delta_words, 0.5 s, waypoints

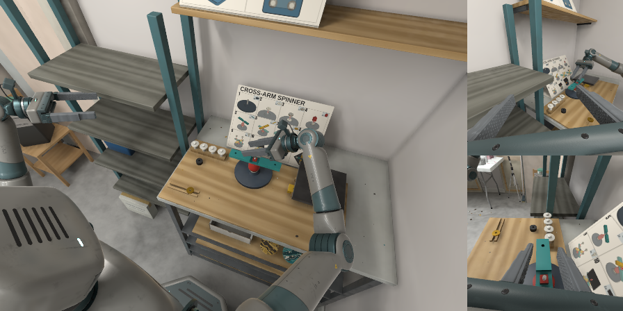R 71 689 603, -74 58 35, 47 7 88, 50. L -485 508 640, 92 20 34, 37 -13 -92, 128. Camera 851, 1 77 64, 100 -2 0

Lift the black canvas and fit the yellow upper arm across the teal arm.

R right 30 up 26 near 27 tipnear 2 cw 18 tipleft 17 open 30 L right 0
